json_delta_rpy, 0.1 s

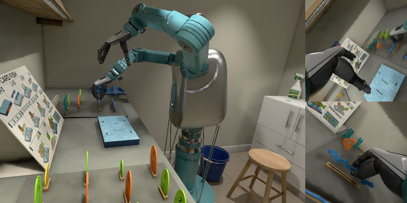R 589 23 72, 6 1 -100, 96 27 7, 0, tips 15 39 124, 24 54 126, 7 54 125. L 450 288 317, 0 0 -100, -100 0 0, 96, tips 15 12 123, 21 -106 124, 4 -106 125. Base. Camera 288 1134 399, -2 -96 -28, -100 -1 9

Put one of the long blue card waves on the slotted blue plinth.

{"right": {"position": {"x": 13.0, "y": 4.3, "z": 10.7}, "rotation": {"roll": 0.0, "pitch": 0.0, "yaw": -3.1}}}
